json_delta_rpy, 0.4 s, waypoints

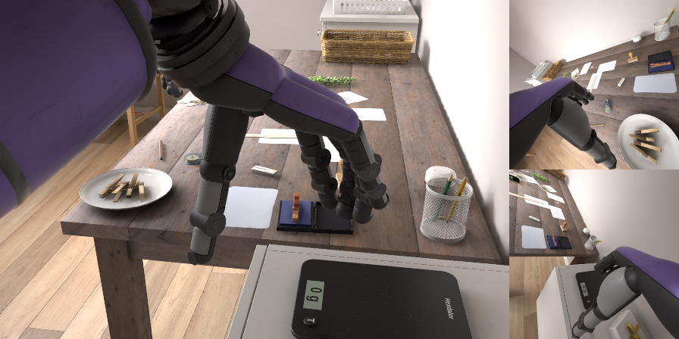R 621 -676 219, 0 0 -100, 100 -1 0, 168, tips 26 -18 216, 37 182 218, 7 183 219, -22 184 213, -49 181 180. L 714 -25 196, 0 0 -100, -100 0 0, 168, tips 26 19 216, 37 -183 218, 7 -183 219, -22 -184 213, -49 -181 180. Camera 289 -1124 551, 51 75 -43, 82 -57 -1

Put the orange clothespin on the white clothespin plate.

{"right": {"position": {"x": -1.1, "y": -1.6, "z": 0.0}, "grip": 0.98, "index": {"index_x": -4.1, "index_y": 0.1, "index_z": 0.0}, "middle": {"middle_x": 0.1, "middle_y": -34.0, "middle_z": -3.0}, "ring": {"ring_x": 0.1, "ring_y": -18.0, "ring_z": 2.0}, "little": {"little_x": 0.1, "little_y": -4.0, "little_z": 2.0}}}
